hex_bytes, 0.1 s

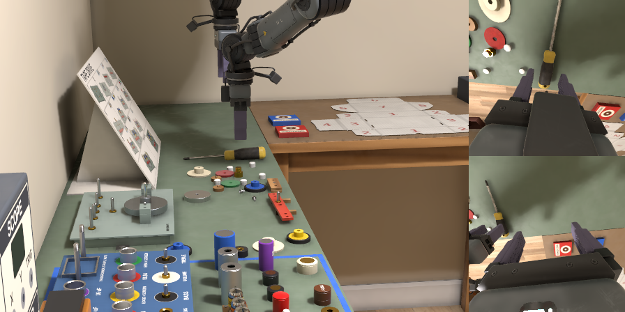R -28 346 2019, -1 100 -3, -14 2 99, 94. L 7 454 1828, -1 100 -1, -2 1 100, 52. Base. Camera 526, 0 27 96, 100 2 0

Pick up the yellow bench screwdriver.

800800800800800800000800800800800800800737800800800
